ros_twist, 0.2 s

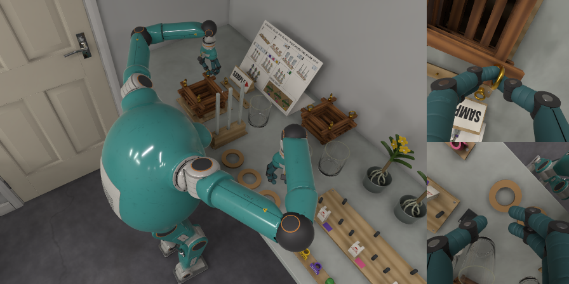R 305 -312 206, -1 -1 -100, -70 71 0, 25, tips 0 -22 146, 12 21 147, -12 20 146. L 445 395 138, -1 0 -100, -37 93 1, 4, tips 0 3 142, 12 -6 142, -12 -31 146. Base. Camera -233 -705 1178, 34 53 -78, 85 -53 1

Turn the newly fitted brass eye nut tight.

right_twist: {linear: {x: 0.000, y: 0.000, z: 0.000}, angular: {x: 0.00, y: 0.00, z: 0.00}}
right_gripper: {position: 0.025}
right_thumb: {thumb_x: 0.000, thumb_y: 0.000, thumb_z: 0.000}
right_index: {index_x: 0.000, index_y: 0.000, index_z: 0.000}
right_middle: {middle_x: 0.000, middle_y: 0.000, middle_z: 0.000}
left_twist: {linear: {x: 0.000, y: 0.000, z: 0.000}, angular: {x: 0.00, y: 0.00, z: 0.00}}
left_gripper: {position: 0.000}
left_thumb: {thumb_x: 0.000, thumb_y: -0.023, thumb_z: -0.009}
left_index: {index_x: 0.000, index_y: 0.023, index_z: -0.009}
left_middle: {middle_x: 0.000, middle_y: 0.000, middle_z: 0.000}
cmd_vel: {linear: {x: 0.000, y: 0.000}, angular: {z: 0.00}}
